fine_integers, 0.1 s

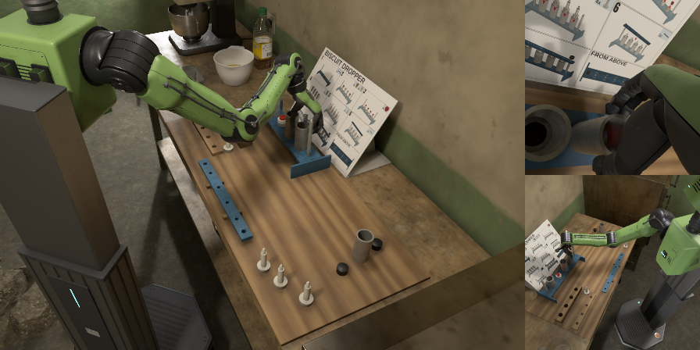R 518 -450 149, -21 18 -96, 22 -95 -23, 50, tips 15 15 124, 23 81 125, 7 79 126, -10 40 66. Base. Camera -622 -697 969, 71 24 -66, 32 -95 0
51841,-45050,14877,-28977,-3646,2806,4995,1462,1503,12414,2310,8117,12535,671,7879,12557,-995,4047,6588,0,0,0

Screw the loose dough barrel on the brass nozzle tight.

51736,-45051,14893,-28095,-9598,4841,5272,1476,1302,12412,2306,8057,12533,671,8179,12557,-993,4048,6600,-4,-1,1
